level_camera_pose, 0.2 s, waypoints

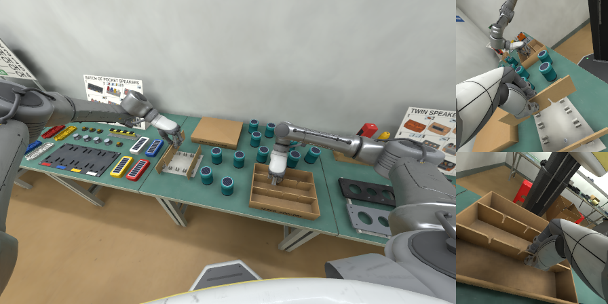R 224 610 374, 7 100 -2, -38 1 -93, 2, tips 16 38 135, 25 53 135, 7 59 135, -11 47 60. L -251 515 511, 8 100 -2, -97 8 22, 0, tips 17 -42 134, 26 -56 136, 7 -57 135, -11 -46 60. Base. Camera 657, 0 74 67, 100 0 0
R556653344507600498462501407002t500500500i500500500m500500500r500500500 L437629378508600498403508522000t500500500i500500500m500500500r500500500 B500500500

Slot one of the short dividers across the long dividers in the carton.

R556653344507600497463500407005t500499499i501507502m500504500 L437629378508600498402508520000t502483494i497509496m499506496r500501501
